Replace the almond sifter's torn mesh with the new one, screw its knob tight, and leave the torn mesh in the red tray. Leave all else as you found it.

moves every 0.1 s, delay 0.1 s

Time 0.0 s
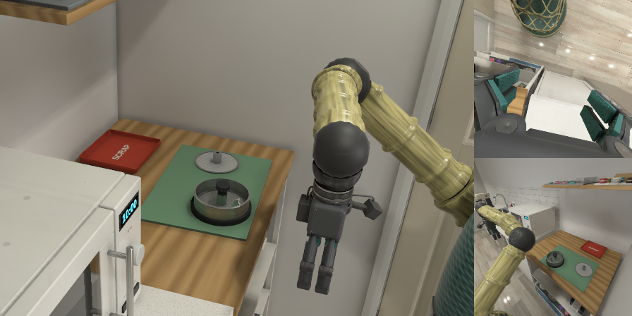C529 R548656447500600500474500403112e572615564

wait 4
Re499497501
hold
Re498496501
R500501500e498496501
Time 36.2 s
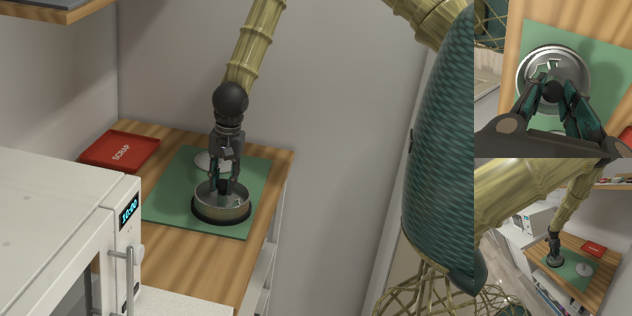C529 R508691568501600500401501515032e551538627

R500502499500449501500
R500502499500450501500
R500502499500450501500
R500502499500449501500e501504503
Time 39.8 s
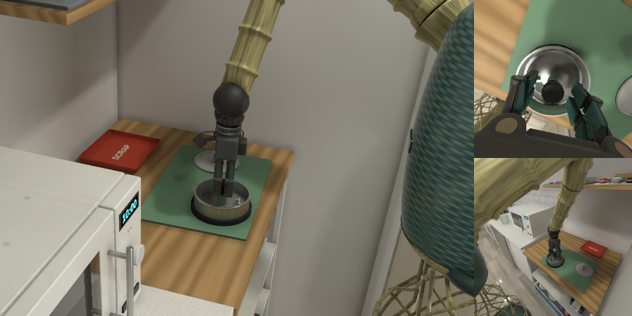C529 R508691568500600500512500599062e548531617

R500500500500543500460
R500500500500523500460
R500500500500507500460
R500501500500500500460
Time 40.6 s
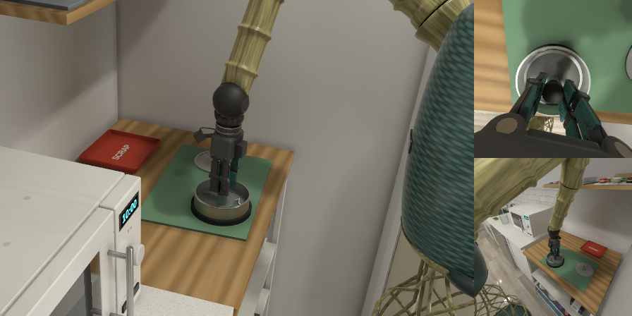C529 R508691568500600500532500595032e547529614

R500501499500448500500
R500501499500448500500
R500501499500447500500e504510512
R500501499501448501500
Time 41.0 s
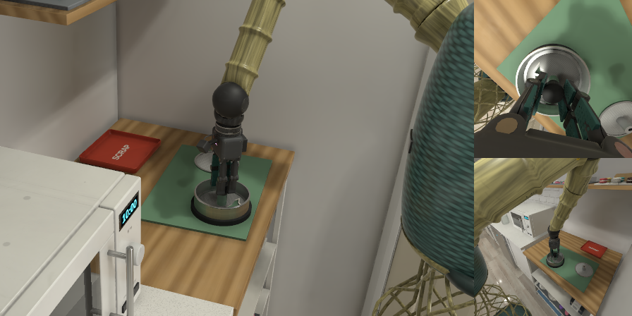C529 R508691568500600500455500589032e550534622

R500501499501449501500
R500501499501450501500
R500501499500450501500
R500501499500449501500
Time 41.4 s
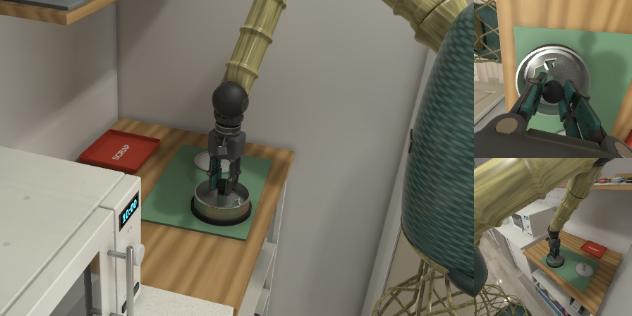C529 R508691568501600500406501533032e551538627

R500501499501449501500
R500501499500450501500
R500501499500450501500
R500501499500450501500
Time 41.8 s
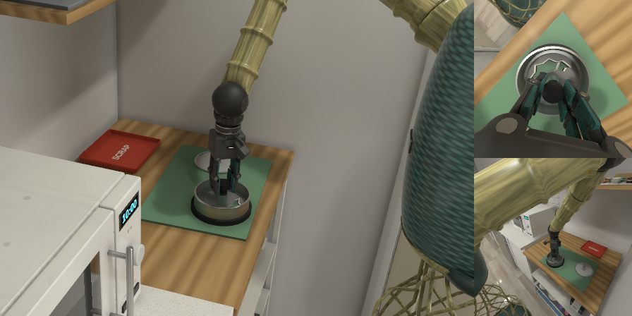C529 R508691568501600500409501459032e553541630

R500501499500450501500e502504504
R500501499500449501500
R500501499500449501500
R500501499500450501500
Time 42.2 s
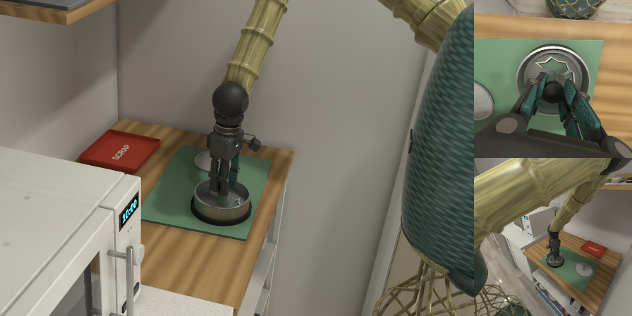C529 R508691568500600500463500407032e553542632

R500502500500450500500
R500502500500450500500
R500499500500463500500
R500496500500483500500
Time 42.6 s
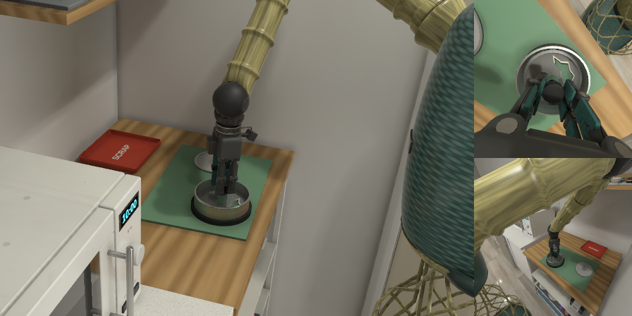C529 R508691568500600500534500406032e554544634

R500495499
R500497499
hold
hold
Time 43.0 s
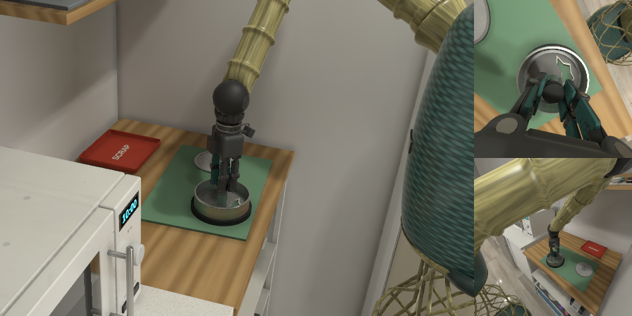C529 R508690568500600500542500409032e555544635

R498489499
R494480498
R478482494
R462492490
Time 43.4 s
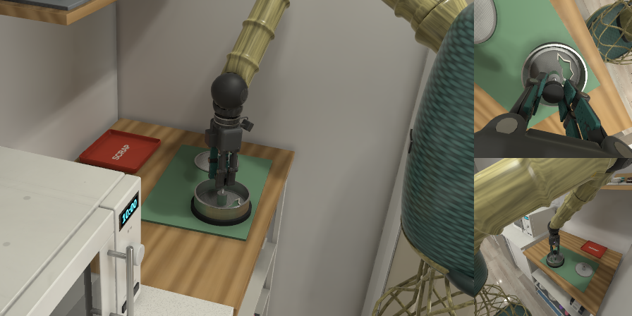C529 R506685567500600500542500409032e557541635

R452498488
R449501488e475511480
R453504489e475513480
R458510489
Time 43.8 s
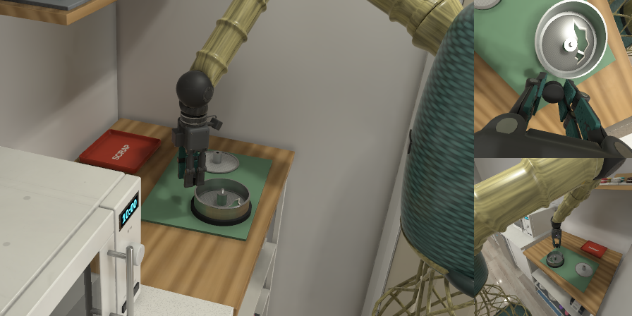C529 R485684561501600500542500409032e548545627

R471524492
R485535496
R495536500
R500531500
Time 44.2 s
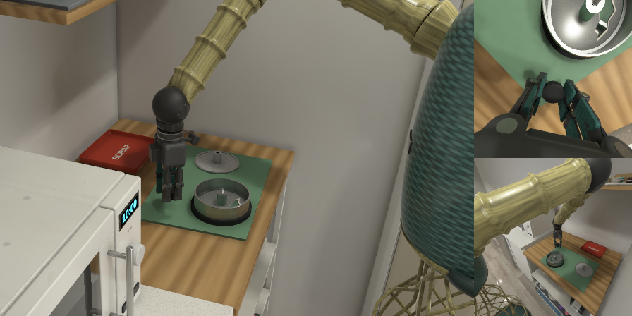C529 R474696558501600500542500409032e538555621

R501522500
R501515500e495506496
R500507500
hold
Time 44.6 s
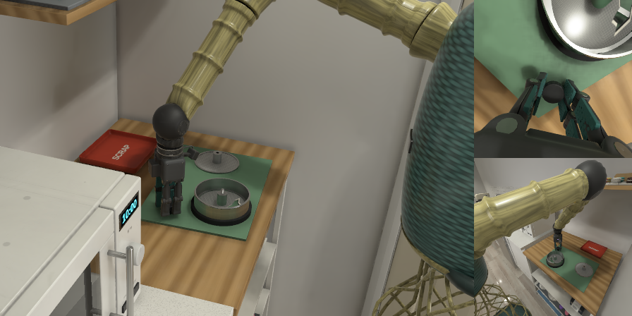C529 R474704558500600500542500409032e535562619

hold
hold
R500500500500500500523
hold
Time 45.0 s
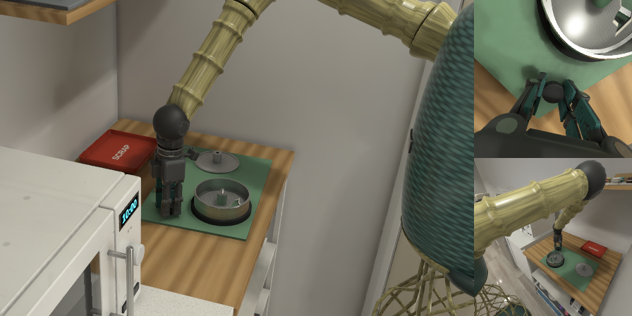C529 R474705558500600500542500409032e535562618

hold
hold
R501498500
R500490500
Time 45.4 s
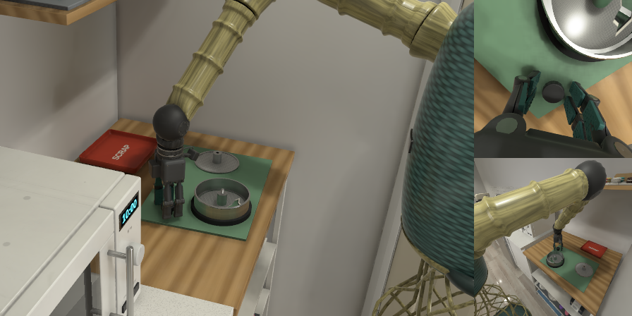C529 R474705558500600500542500409055e535562618

R501480500
R504469500
R509463501500499500500
R522470504500498500500
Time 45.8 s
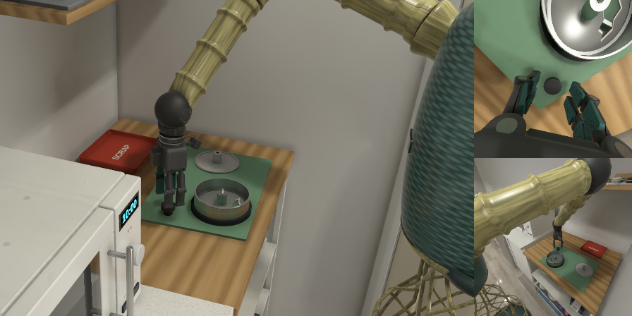C529 R475694558500600500542500409055e538556620

R536483508500497500500e522478515
R542494510500496500500e522483516
R544499511500496499500e521488516
R543501510500496499500
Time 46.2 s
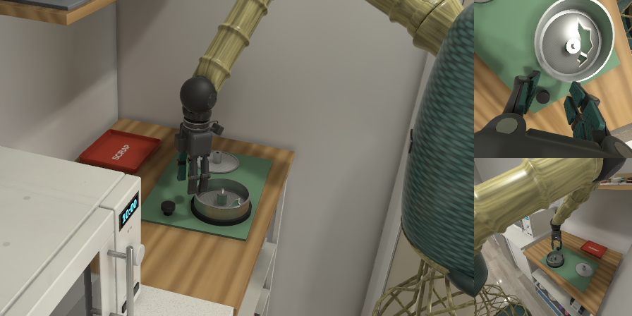C529 R491687563499600500547500412055e547547627

R541501509500496499500
R533501507
R522501505500498499500
R511501503
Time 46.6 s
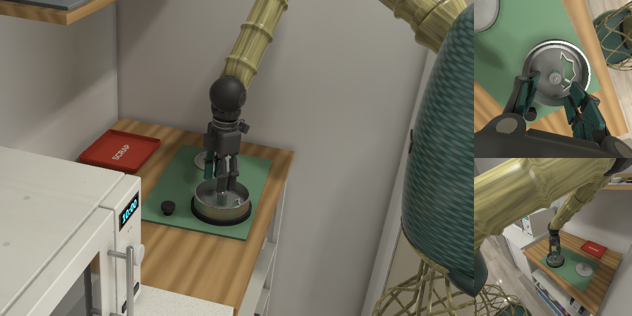C529 R507688567500600500551500414055e555543634

hold
R500500499
hold
hold
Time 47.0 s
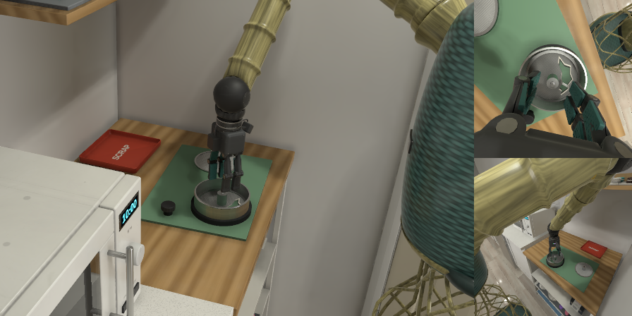C529 R508688568500600500551500414055e556543635

hold
R500507500
R500515500500500500494
R499520500
R499521500500500500488
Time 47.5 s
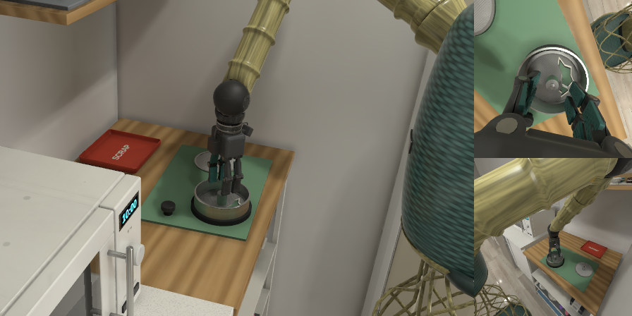C529 R509691568500600500551500414055e555545635

R500519499
R501515499
R501508500
R500502500
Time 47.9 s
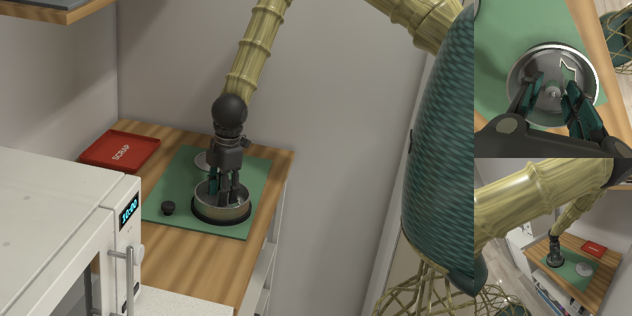C529 R509700568501600500551499414043e551550633

hold
R500500499500500501460
R500499499500500500460
R500499500500500500461
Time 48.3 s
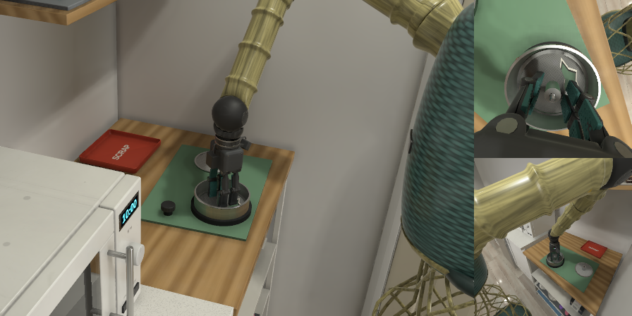C529 R508700568500600500551500414039e551550633

hold
hold
hold
R500490499
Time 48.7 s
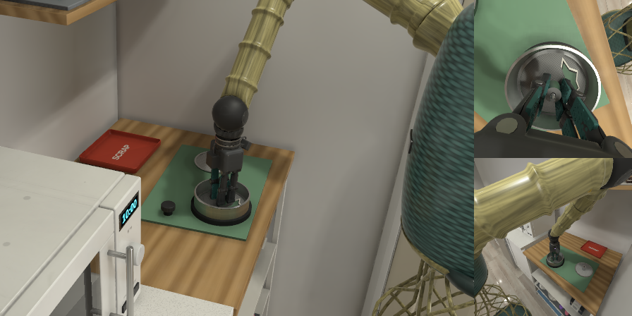C529 R508700568500600500551500414021e551550634

R500479499
R500473500
R501471500
R498468502500502500500
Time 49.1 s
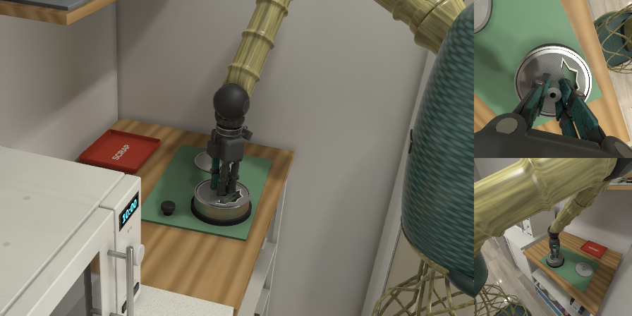C529 R508691568500600500551500414021e554545635

R493469506500504499500
R483479516500510499500
R472492526500516500500
R467500530500518500500
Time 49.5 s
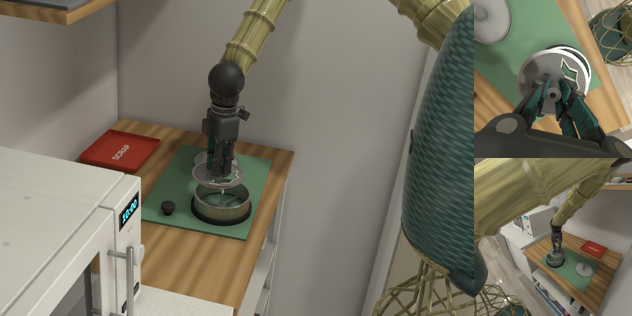C529 R503680573500600500541500409020e561539637

R466503531500518500500
R467502531500518500500e496508501
R468502530501518501500
R468502530501518501500
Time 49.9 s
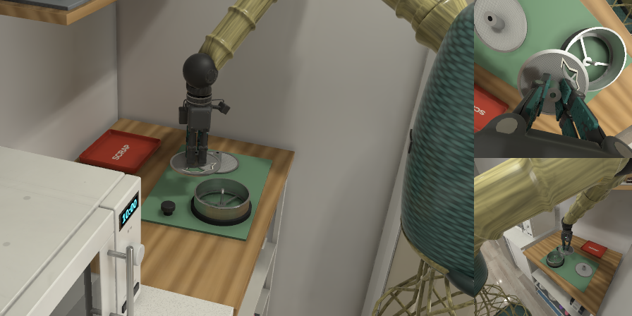C529 R487681586501600499514499401020e560543640

R467503530500519501500
R467503531500519500500
R467503531500518500500
R467502530501518501500e489511495
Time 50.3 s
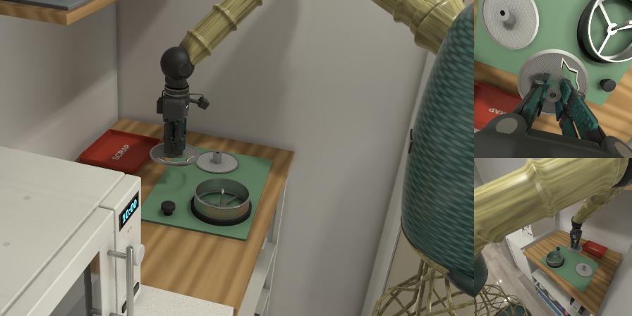C529 R472683599501600499485499401020e557549640

R468502530501518501500e487510493
R468502530501518501500e486513493
R468503530500518501500e486515493
R467503530500518500500e485518492
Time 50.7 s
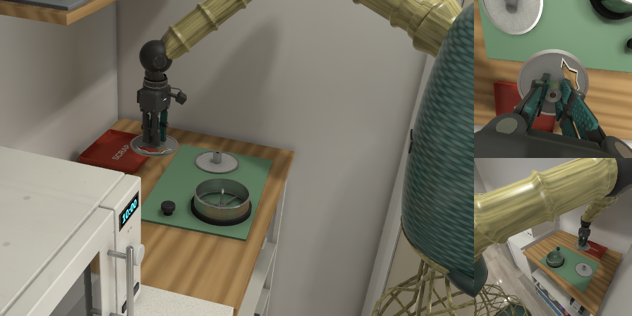C529 R457684612500600500458500409020e552555637

R467503531501519500500
R468503531501519501500
R468504530501518501500
R469509529501517501500
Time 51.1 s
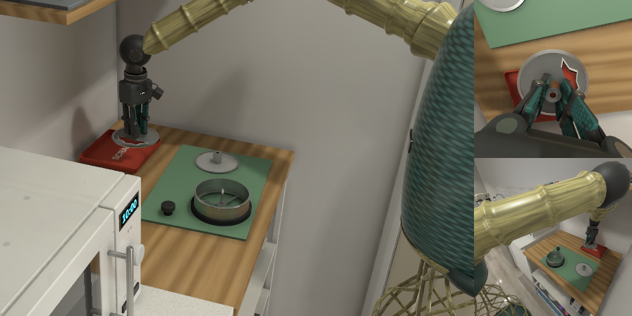C529 R441686625501600499434500425020e545565633

R471515526500516501500
R480521517500511501500
R491522508501505501500e489521491
R498513501e495508495
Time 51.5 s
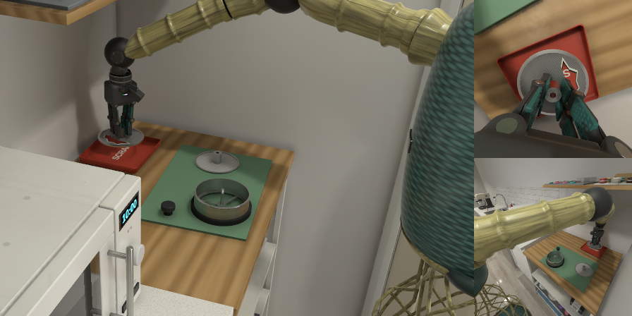C529 R430694635501600499420500439020e538579627

Re498501499
R501499499
hold
R501502499
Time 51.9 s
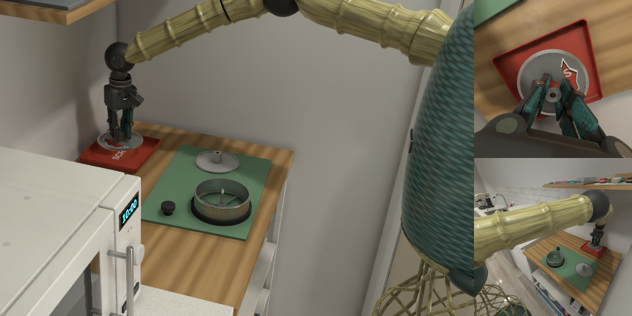C529 R430696635500600500420500440020e537581626

R502507499
R504513498
R503516498
R501515499
